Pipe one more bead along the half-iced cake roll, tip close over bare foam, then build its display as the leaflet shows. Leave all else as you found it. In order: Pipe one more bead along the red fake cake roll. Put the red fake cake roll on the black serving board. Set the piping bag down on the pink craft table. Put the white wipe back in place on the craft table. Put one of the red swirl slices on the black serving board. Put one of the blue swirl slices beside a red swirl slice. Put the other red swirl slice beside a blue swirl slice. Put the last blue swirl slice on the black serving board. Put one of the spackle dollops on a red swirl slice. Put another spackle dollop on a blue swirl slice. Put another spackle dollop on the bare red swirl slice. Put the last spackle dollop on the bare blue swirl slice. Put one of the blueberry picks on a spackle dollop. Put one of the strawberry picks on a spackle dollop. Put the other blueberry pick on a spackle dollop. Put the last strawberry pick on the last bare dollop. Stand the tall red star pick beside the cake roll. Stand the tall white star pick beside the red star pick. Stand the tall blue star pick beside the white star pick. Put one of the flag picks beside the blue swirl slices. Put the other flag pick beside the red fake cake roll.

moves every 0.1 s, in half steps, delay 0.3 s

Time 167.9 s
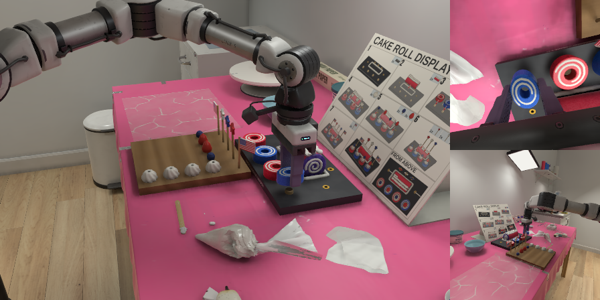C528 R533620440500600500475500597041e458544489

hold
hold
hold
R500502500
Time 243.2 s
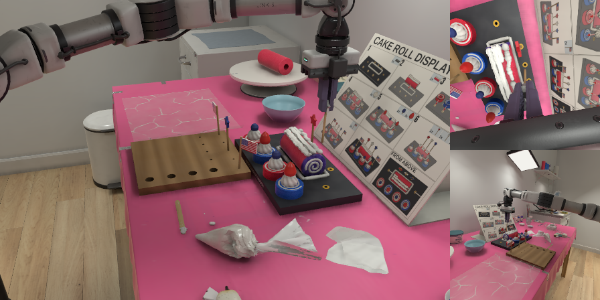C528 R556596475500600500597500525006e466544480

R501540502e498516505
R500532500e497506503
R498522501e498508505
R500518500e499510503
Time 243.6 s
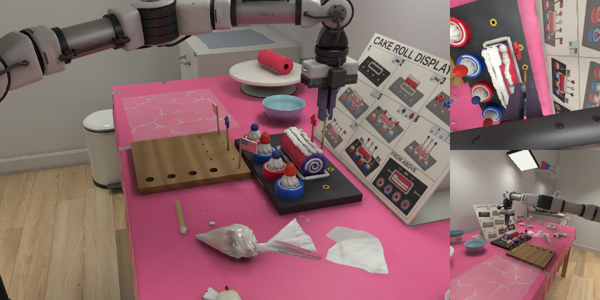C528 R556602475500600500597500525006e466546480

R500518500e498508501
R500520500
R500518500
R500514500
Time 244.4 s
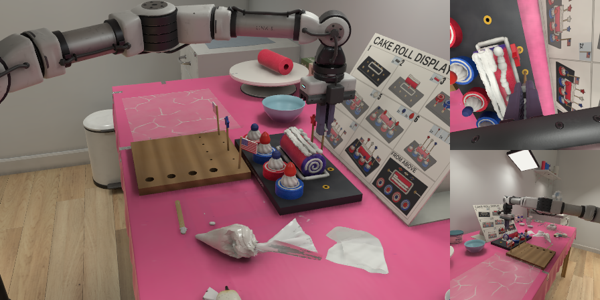C528 R556610475500600500597500525006e466550481

hold
hold
hold
hold
R500496500
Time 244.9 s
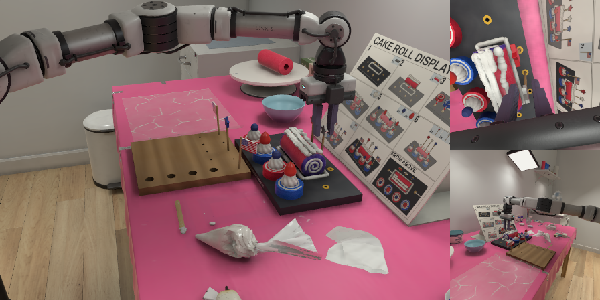C528 R556611476500600500597500525024e466550481

R500476500
R498456501
R486442503
R469444507
R438456516e443464559
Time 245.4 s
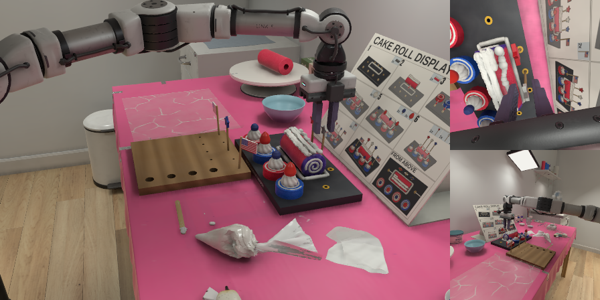C528 R556609476500600500597500525024e466549481

R411474524500500500504
R392490531
R388500530498500501500e399492579
R386506531e397492569
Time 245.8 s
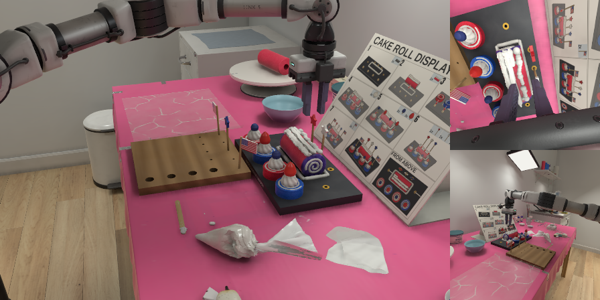C528 R547598478500600501597500525024e460543487

R385506529e396492559
R385508529e391492550
R391510527e398498541
R413508523e415496529
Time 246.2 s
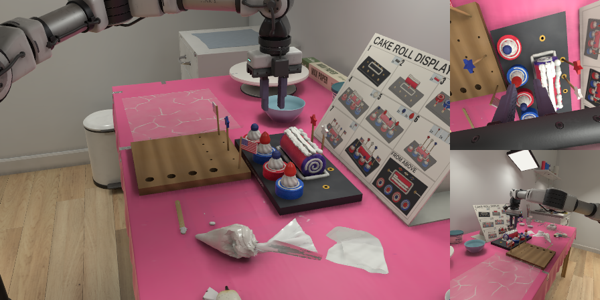C528 R525598483501600500597499525028e439540503

R438506516
R467504510
hold
hold
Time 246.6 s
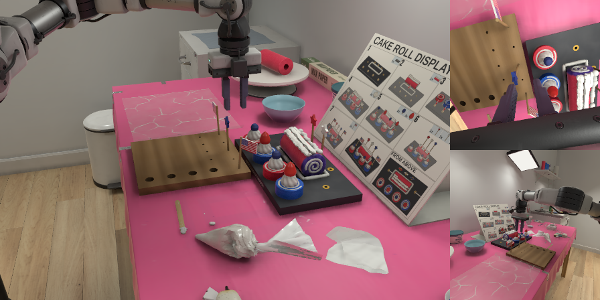C528 R505599488501600500597499525028e418539511

hold
R500516500
R498532501
R497544499
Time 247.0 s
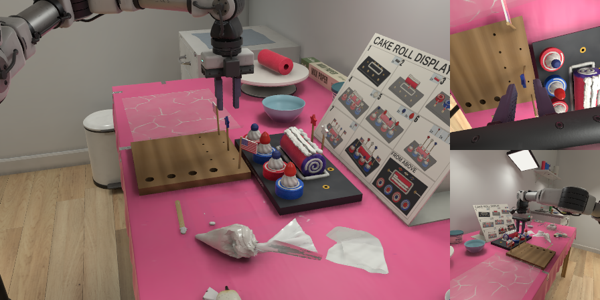C528 R502599489500600500597500525028e414539512

R499544498
R500536500
R500526500
hold
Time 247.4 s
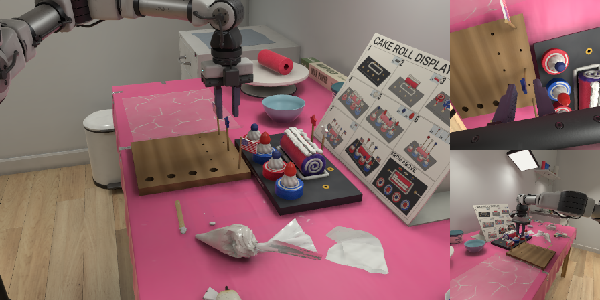C528 R502606489500600500597500525028e414542513

R500504500
hold
R500500500500500500472
hold
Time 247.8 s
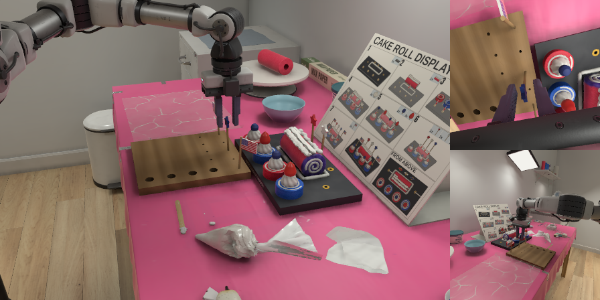C528 R502610489500600500597500525028e415545513

hold
hold
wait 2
R500490500e497486499
R500470500
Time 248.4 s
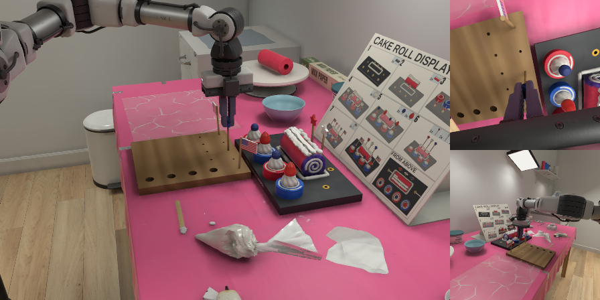C528 R502610489500600500597500525006e415545513

R504440499
R511414496
R529404487e528454483
R549408476e551456475
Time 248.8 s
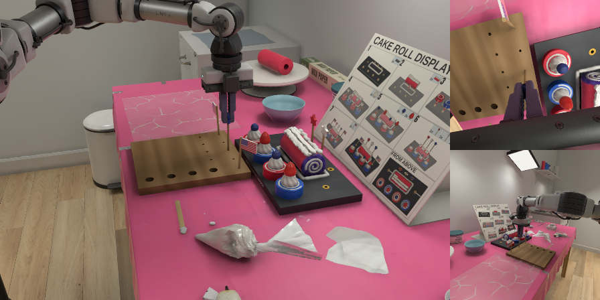C528 R502606489500600500597500525006e415543513

R569426467e571462466
R586448460e585474459
R595468457
R600484453
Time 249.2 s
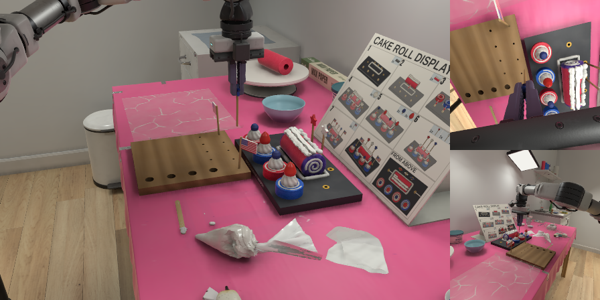C528 R509588486500600500597500525006e420535510

R602494452
R603498454e596504431
R603504454e592508424
R601514455e592516418
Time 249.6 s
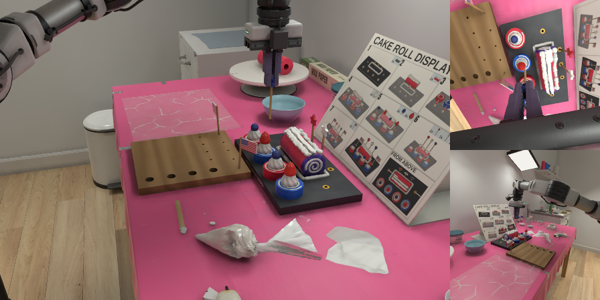C528 R528582477499600500597501525006e439532501

R593532458e583528419
R581554464e571536425
R559564474e550540446
R534560488e526530471
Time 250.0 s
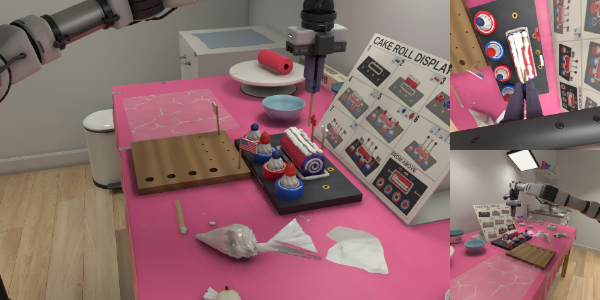C528 R549583468499600499597501525006e458534486

R514542497e510518492
R503520501e503508501
Re499506504
hold
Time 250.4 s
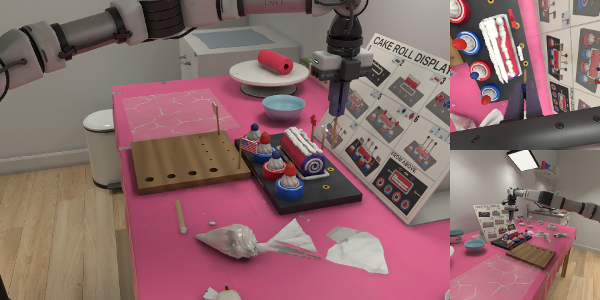C528 R559594463500600500597501525006e469541474

hold
R500520500
R500536500
R500544500
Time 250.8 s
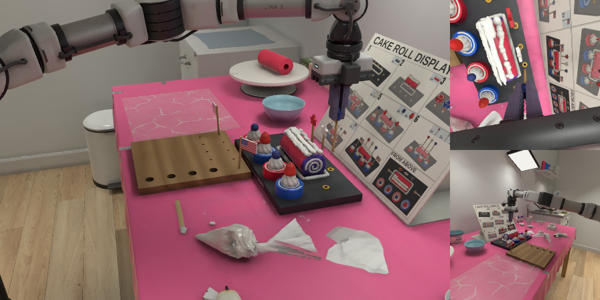C528 R559596463500600500597500525006e470543474

R501538502
R500532500
R500524500
R500518500
